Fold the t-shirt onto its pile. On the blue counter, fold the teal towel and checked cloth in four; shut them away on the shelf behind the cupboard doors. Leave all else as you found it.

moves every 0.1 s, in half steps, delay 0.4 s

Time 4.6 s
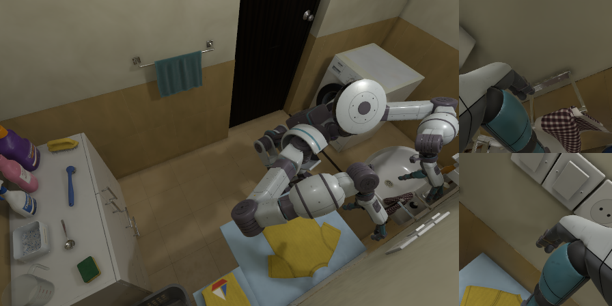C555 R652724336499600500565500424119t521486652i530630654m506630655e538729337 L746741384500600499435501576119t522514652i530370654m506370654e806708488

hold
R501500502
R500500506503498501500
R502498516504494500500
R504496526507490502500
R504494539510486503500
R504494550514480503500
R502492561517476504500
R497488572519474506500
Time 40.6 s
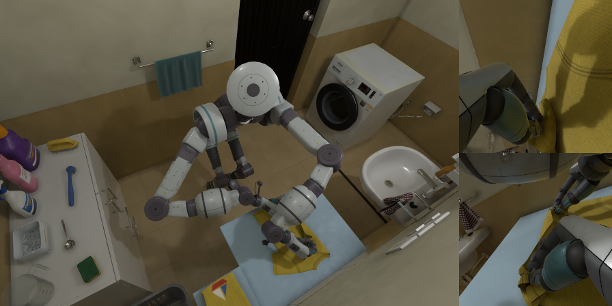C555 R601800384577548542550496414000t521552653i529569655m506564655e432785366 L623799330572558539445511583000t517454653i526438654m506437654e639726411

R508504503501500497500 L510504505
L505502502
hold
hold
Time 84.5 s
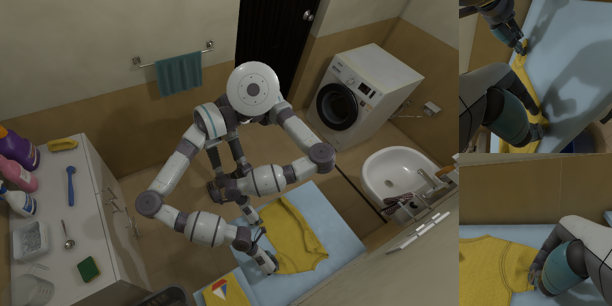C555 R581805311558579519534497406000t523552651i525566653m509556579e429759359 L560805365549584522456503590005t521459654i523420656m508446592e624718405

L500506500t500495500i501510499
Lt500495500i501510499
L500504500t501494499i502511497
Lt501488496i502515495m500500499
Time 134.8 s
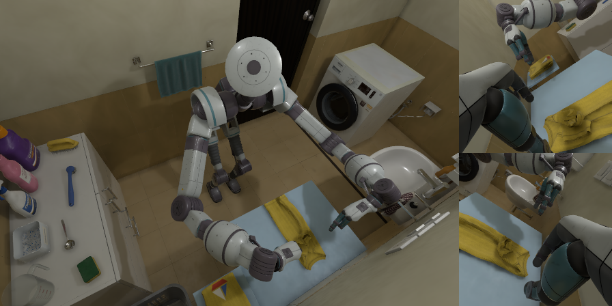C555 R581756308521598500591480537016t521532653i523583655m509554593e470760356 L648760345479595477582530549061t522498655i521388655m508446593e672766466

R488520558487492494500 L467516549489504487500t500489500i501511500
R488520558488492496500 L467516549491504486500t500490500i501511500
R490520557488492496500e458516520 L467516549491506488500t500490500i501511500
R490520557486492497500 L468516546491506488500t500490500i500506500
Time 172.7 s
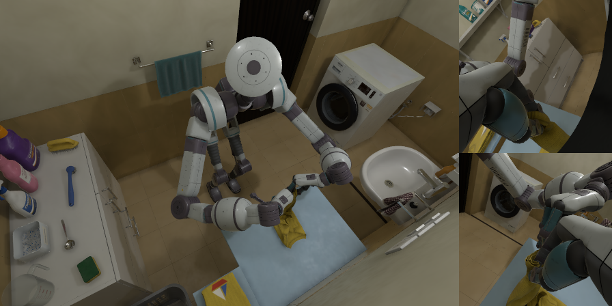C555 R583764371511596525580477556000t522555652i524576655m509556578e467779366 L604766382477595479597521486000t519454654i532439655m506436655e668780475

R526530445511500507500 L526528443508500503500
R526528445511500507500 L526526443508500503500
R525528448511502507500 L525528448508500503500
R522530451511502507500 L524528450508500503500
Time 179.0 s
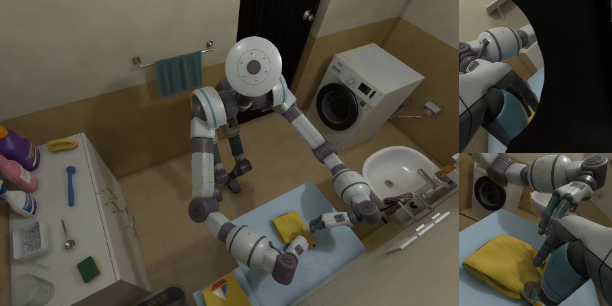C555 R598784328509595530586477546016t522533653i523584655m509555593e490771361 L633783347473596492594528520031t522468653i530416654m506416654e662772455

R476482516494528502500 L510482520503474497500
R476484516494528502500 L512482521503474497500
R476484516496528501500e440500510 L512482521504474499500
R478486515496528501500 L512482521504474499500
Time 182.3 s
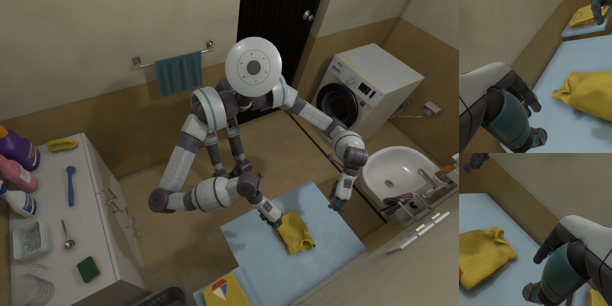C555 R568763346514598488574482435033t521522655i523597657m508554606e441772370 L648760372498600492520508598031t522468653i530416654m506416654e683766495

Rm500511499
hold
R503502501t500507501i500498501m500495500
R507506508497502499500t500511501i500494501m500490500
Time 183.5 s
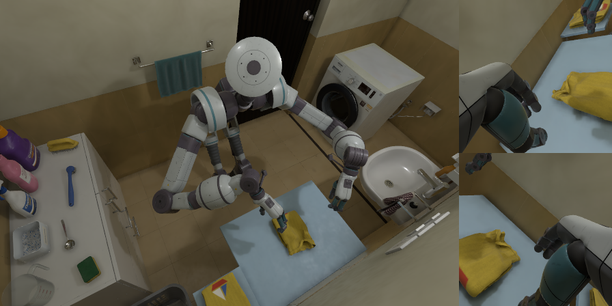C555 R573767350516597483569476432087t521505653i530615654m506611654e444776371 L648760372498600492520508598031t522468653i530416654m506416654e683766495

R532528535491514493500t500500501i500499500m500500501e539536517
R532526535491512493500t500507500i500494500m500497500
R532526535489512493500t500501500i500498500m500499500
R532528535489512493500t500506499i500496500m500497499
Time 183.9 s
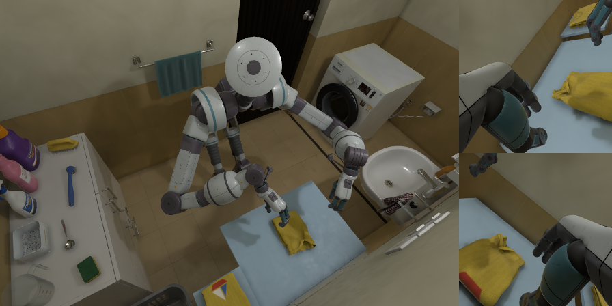C555 R580772357519595474560468427068t521514653i530603654m506601654e452785374 L648760372498600492520508598031t522468653i530416654m506416654e683766495

R534528534491514493500t500499500i500500501m500501500
R533530530491512493500m500501500
R531536525489510493500i500501500e532530522
R530540517490508495500e520524518
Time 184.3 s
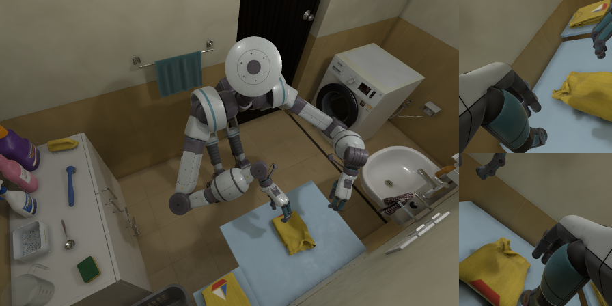C555 R587777364521592466551460424061t521518653i530599654m506599654e461792378 L648760372498600492520508598031t522468653i530416654m506416654e683766495

R528544511492506495500
R527546505492504497500
R524548502492502497500
R524542495494502496500
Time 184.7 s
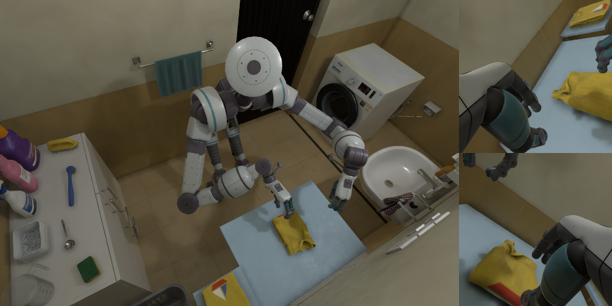C555 R593784369523588458543453423062t521517653i530599655m506599654e469800383 L648760372498600492520508598031t522468653i530416654m506416654e683766495

R520538490495502498500e499508509
R514526486
R510516486
R503508492
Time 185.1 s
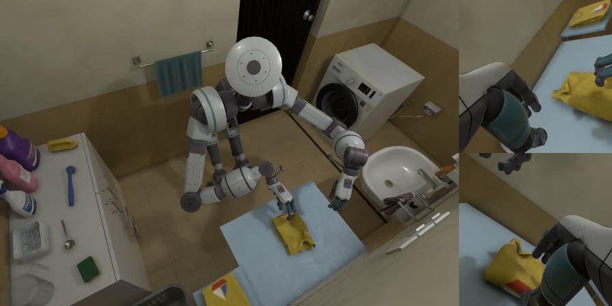C555 R599793370524585453539447424062t521517653i530600654m506600654e471805388 L648760372498600492520508598031t522468653i530416654m506416654e683766495

hold
hold
R501502497510500503500
R504504494518500508500
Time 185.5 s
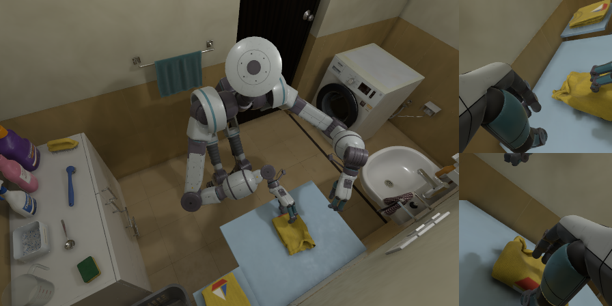C555 R602798367524584451538446425062t521517653i530600654m506600654e471806389 L648760372498600492520508598031t522468653i530416654m506416654e683766495

R505506492523500510500
R505506492524500512500e525490486
R505506492524500512500e526490484
R505504492521500511500e525490486
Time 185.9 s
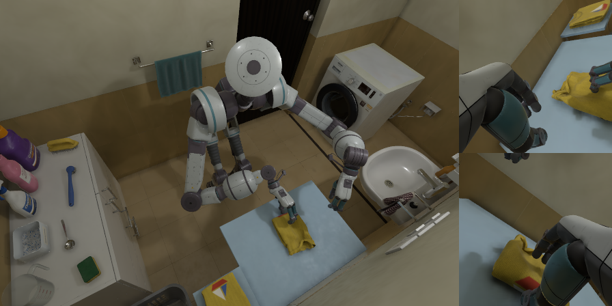C555 R602798367523586455539450423062t521517653i530600654m506600654e472806389 L648760372498600492520508598031t522468653i530416654m506416654e683766495

R503504497515500505500e515498494
hold
hold
hold
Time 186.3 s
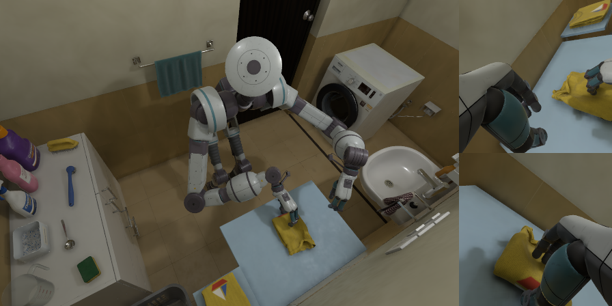C555 R603800366515594470543466416062t521517653i530600654m506600654e477804387 L648760372498600492520508598031t522468653i530416654m506416654e683766495

hold
Rt500502500i500498500m500498500
R499502498t500505500i500495500m500495500
R499502498498500501500
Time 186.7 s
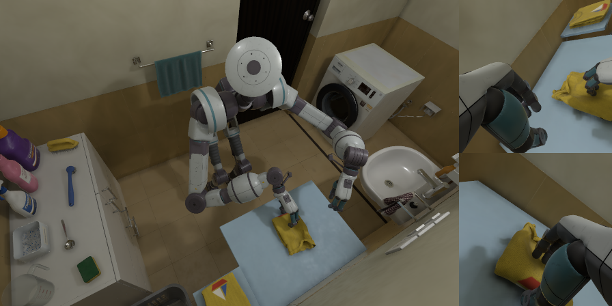C555 R603800366514596474543471415062t521517653i530600654m506600654e479804386 L648760372498600492520508598031t522468653i530416654m506416654e683766495

Rt500505500i500495500m500495500
R500502500t500504500i500495500m500495500
Ri500495500m500495500
R500502500497500499500t500503500i500495500m500495500
R500502500t500504500i500495500m500495500
Rt500504500i500495500m500495500
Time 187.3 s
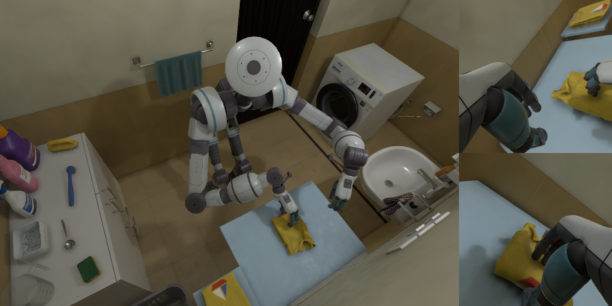C555 R603801365514595473543470415053t521522653i530595654m506595654e479804386 L648760372498600492520508598031t522468653i530416654m506416654e683766495

R500502500t500504500i500495500m500495500
R500504500497500499500t500504500i500495500m500495500
Rt500504500i500495500m500495500
R500504500t500505500i500495500m500495500
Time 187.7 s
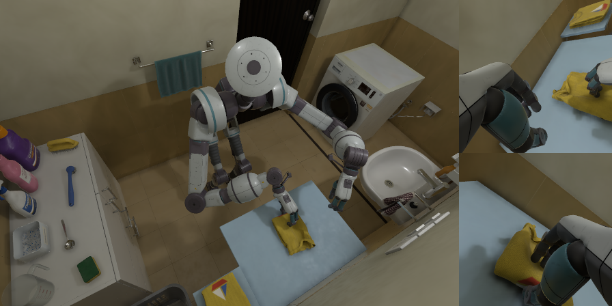C555 R603801365514595472543469415043t522525653i530589654m506589654e478804386 L648760372498600492520508598031t522468653i530416654m506416654e683766495

Rt500505500i500495500m500495500
R500504500498500501500t500505500i500495500m500495500
R500502500497500499500t500505500i500495500m500495500
R500502500t500505500i500495500m500494500
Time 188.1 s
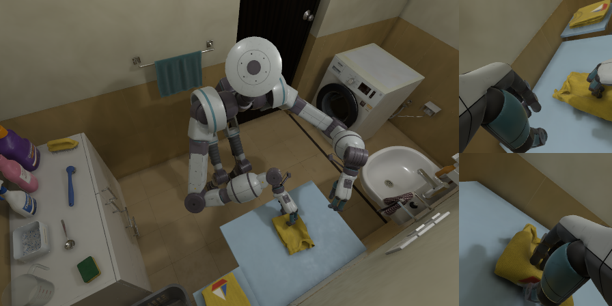C555 R603802365515595471543468416033t522530653i530583655m506583655e477805387 L648760372498600492520508598031t522468653i530416654m506416654e683766495

R500502500t500505500i500494500m500494500
Rt500505500i500494500m500494500
R500502500498500501500t499506500i500494500m500494500
Rt499506499i500493499m500493499
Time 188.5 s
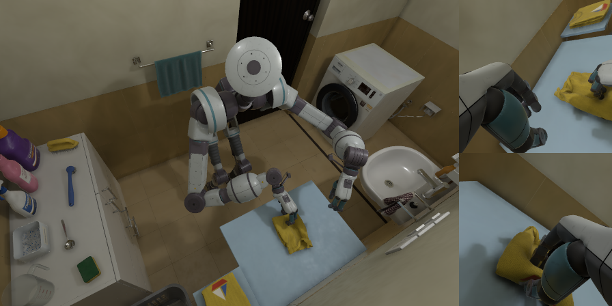C555 R603802365515594470543467416022t522535653i530577655m506578655e477805387 L648760372498600492520508598031t522468653i530416654m506416654e683766495

Rt500507499i500493499m500493499
Rt500507499i500493499m500493499
Rt500504500i500494500m500493499
Rt500501499i500493499m500493499
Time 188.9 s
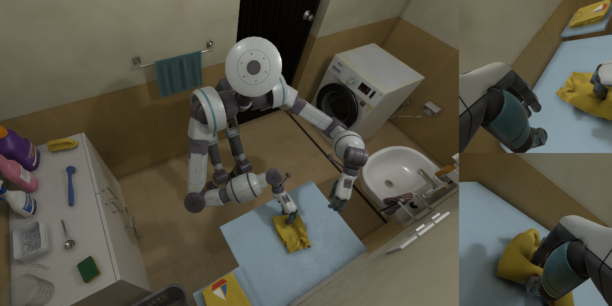C555 R603802365515594469543466416012t522540654i530572655m506572655e477805387 L648760372498600492520508598031t522468653i530416654m506416654e683766495

Rt500507498i500495498m500496498
Rt502519494i499489495m501493496
Rt503530491i499484493m501490495
Rt503533488i499481492m501489494
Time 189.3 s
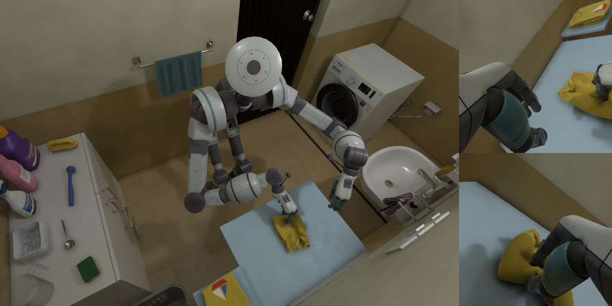C555 R603802365515594469543466416005t521542654i530567656m505567656e477805387 L648760372498600492520508598031t522468653i530416654m506416654e683766495

hold
hold
hold
hold
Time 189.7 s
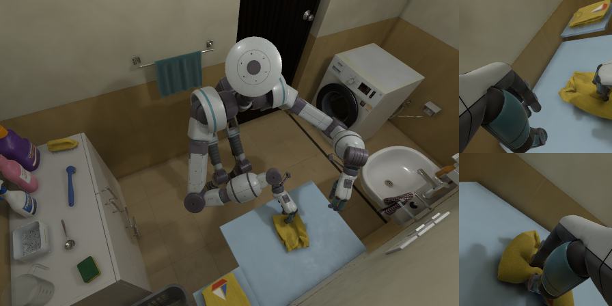C555 R603802365515594469543466416002t521543654i530565655m506565655e477805387 L648760372498600492520508598031t522468653i530416654m506416654e683766495

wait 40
R501492497497500499500
R503480497494500496500
R502466495492500495500
R504456494489500493500
R505446492490498495500e508482482
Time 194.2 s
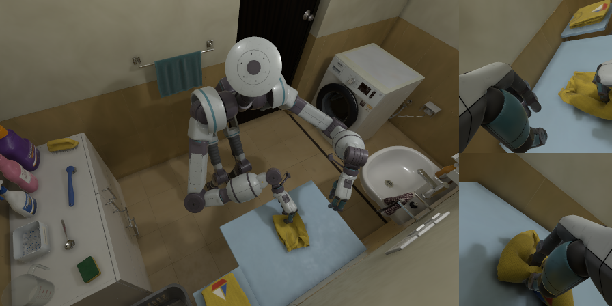C555 R603802365515594469543466416000t522543654i534563655m505565655e477805387 L648760372498600492520508598031t522468653i530416654m506416654e683766495

R507442489492498495500e512478476
R507440485e516478475
R509444484497498497500e519480478
R510442481e523476476
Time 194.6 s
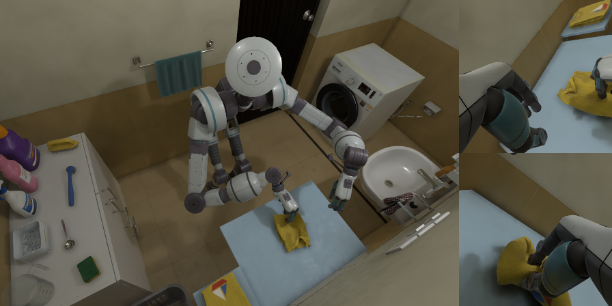C555 R603796364518592464541460418000t522544654i534563655m505565655e478804386 L648760372498600492520508598031t522468653i530416654m506416654e683766495

R507444480501498502500e525474476
R507442478503498503500e527472475
R507442478503496503500e526470473
R507444478505494502500e524468472
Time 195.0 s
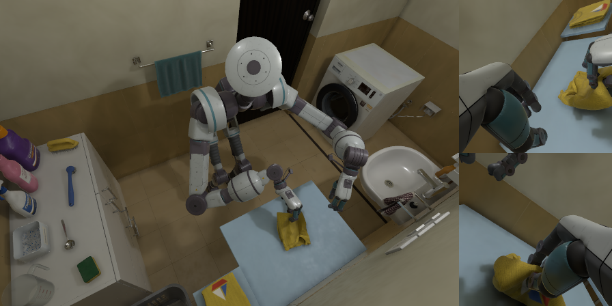C555 R605784361521589461541455421000t522544654i534563655m505565655e481799381 L648760372498600492520508598031t522468653i530416654m506416654e683766495

R506444476508492503500e521466471
R505444473508490505500e519462471
R502444471508488505500e515460471
R501446474511486507500
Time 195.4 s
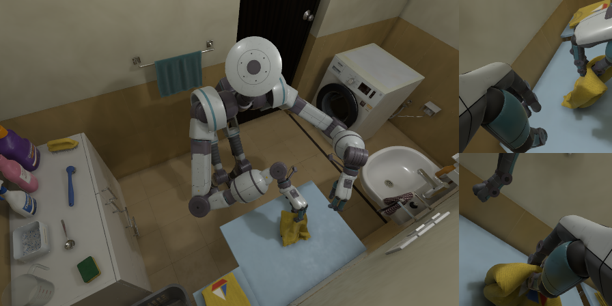C555 R607772357520590462543457421000t522544654i534563655m505565655e486794376 L648760372498600492520508598031t522468653i530416654m506416654e683766495

R499450475512486508500
R497450475512484508500
R496450474511484507500
R497454475511486507500
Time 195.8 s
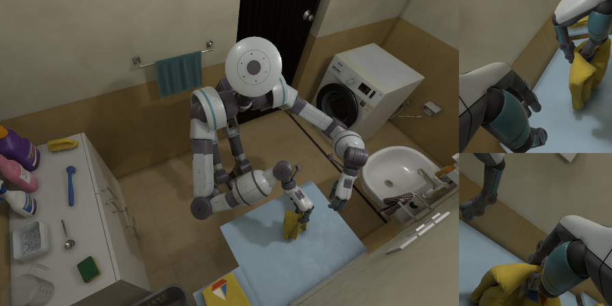C555 R608761352520593468550463422000t522544654i534563655m505565655e490786370 L648760372498600492520508598031t522468653i530416654m506416654e683766495

R498458477511486507500
R500466483508488505500
R499474487505492502500
R500486494503496501500
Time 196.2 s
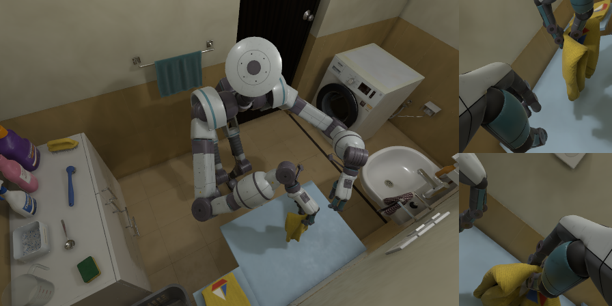C555 R607751347517596478561472426000t522544654i534563655m505564655e493779365 L648760372498600492520508598031t522468653i530416654m506416654e683766495

hold
hold
hold
hold
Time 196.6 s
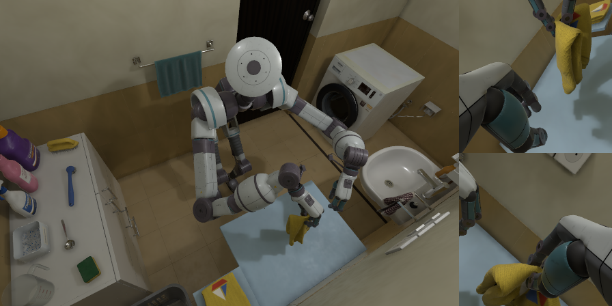C555 R607744344515598485568479429000t522544654i534563655m505564655e495773362 L648760372498600492520508598031t522468653i530416654m506416654e683766495

hold
hold
hold
hold
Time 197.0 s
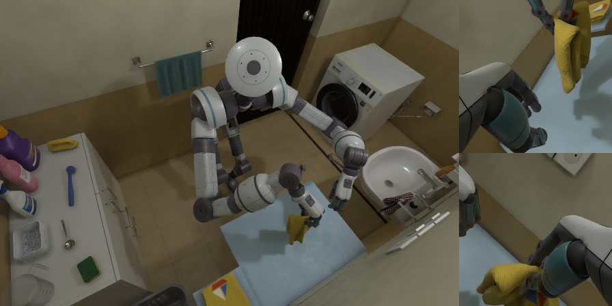C555 R607743344515598485568479430000t522544654i534563655m505564655e495772362 L648760372498600492520508598031t522468653i530416654m506416654e683766495

hold
hold
hold
hold
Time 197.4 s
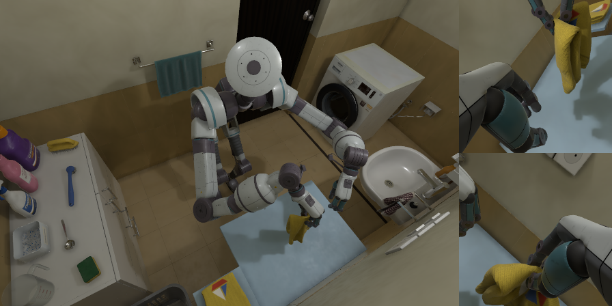C555 R607743344515598485568479430000t522544654i534563655m505564655e495772362 L648760372498600492520508598031t522468653i530416654m506416654e683766495

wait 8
R494498496499494503500
R486496490497488503500e474490493 L497500499498502501500
R477492485495480504500 L496502495496504501500
R472490483496474506500 L495502493494504502500
